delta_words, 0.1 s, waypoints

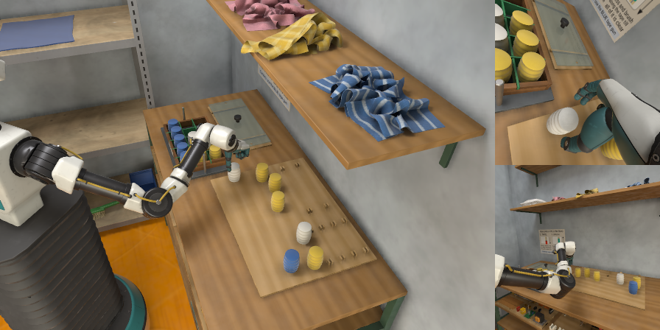R -50 1018 1201, 0 100 0, 43 0 90, 70, tips 15 4 124, 24 90 126, 6 89 126, -10 40 66, -22 39 59. Base. Camera 1116, 0 65 76, 100 0 0

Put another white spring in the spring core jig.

R down 16 away 1 tipaway 0 close 3t500502500i500499500m500498500r500500499l500500500 B500500500
